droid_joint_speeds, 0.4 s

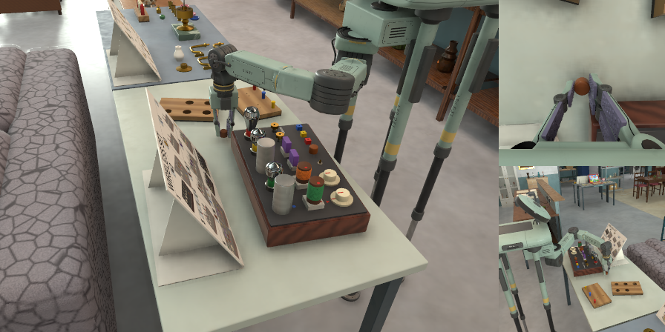R joints -54 101 88 121 80 86 32, 638 -52 39, 0 0 -100, -99 15 0, 24. Torso joints 617. Base. Camera 960 1015 727, -29 -75 -60, -94 34 3

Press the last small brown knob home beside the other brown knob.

[-0.07, 0.26, -0.47, -0.15, -0.45, 0.31, 0.11, 0.89, 0.000, 0.000, 0.000, 0.000]
